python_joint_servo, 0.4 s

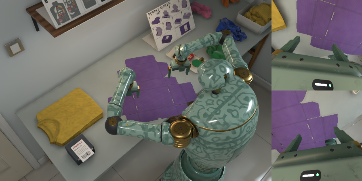R joints 105 44 -92 120 128 -109 140, 433 -166 137, -1 0 -100, -49 -87 1, 110. L joints 95 41 -78 102 128 -121 73, 513 194 141, 1 0 -100, -48 -88 0, 110. Torso joints 256. Base. Camera -183 775 1422, 44 -41 -80, -68 -73 0
right.servo_j([1.831, 0.768, -1.605, 2.091, 2.229, -1.896, 2.440])
right.gripper.move(0.110)
left.servo_j([1.652, 0.721, -1.367, 1.779, 2.233, -2.116, 1.266])
left.gripper.move(0.110)
torso.move(0.256)
base.move(0.000, 0.000, 0.000)

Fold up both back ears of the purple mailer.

right.servo_j([1.727, 0.764, -1.624, 2.085, 2.094, -1.839, 2.414])
right.gripper.move(0.070)
left.servo_j([1.545, 0.723, -1.361, 1.786, 2.103, -2.044, 1.218])
left.gripper.move(0.070)
base.move(0.000, 0.000, -0.001)
